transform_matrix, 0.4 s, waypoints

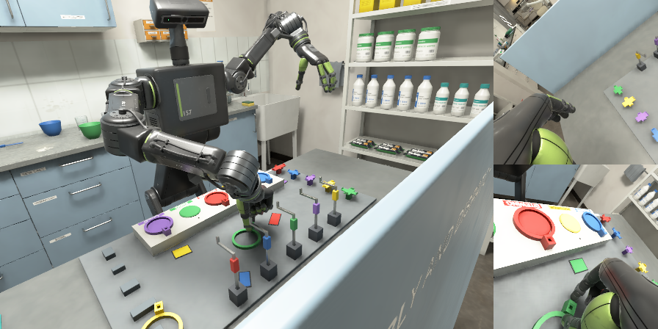R 531 -148 28, -2 2 -100, -55 84 3, 10, tips 15 28 125, 15 64 126, 6 44 74, -10 40 66, -21 39 60. L 414 258 300, 0 0 -100, -100 0 0, 96, tips 15 12 123, 21 -106 124, 4 -106 125, -13 -107 122, -28 -104 102. Base. Camera 961 -511 423, -70 59 -39, 66 75 -6
right matrix: -0.838 -0.546 -0.020 0.531 -0.546 0.837 0.021 -0.148 0.005 0.029 -1.000 0.028; gripper: 0.010; thumb: 0.015 0.028 0.125; index: 0.015 0.064 0.126; middle: 0.006 0.044 0.074; ring: -0.010 0.040 0.066; little: -0.021 0.039 0.060
left matrix: 0.001 -1.000 -0.001 0.414 -1.000 -0.001 -0.002 0.258 0.002 0.001 -1.000 0.300; gripper: 0.096; thumb: 0.015 0.012 0.123; index: 0.021 -0.106 0.124; middle: 0.004 -0.106 0.125; ring: -0.013 -0.107 0.122; little: -0.028 -0.104 0.102
base: 0.000 0.000 0.000

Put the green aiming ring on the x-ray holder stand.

right matrix: -0.838 -0.546 -0.020 0.531 -0.546 0.837 0.021 -0.148 0.005 0.029 -1.000 0.029; gripper: 0.000; thumb: 0.015 0.034 0.124; index: 0.016 0.056 0.125; ring: -0.010 0.040 0.065
left matrix: 0.001 -1.000 0.000 0.414 -1.000 -0.001 -0.002 0.258 0.002 0.000 -1.000 0.300
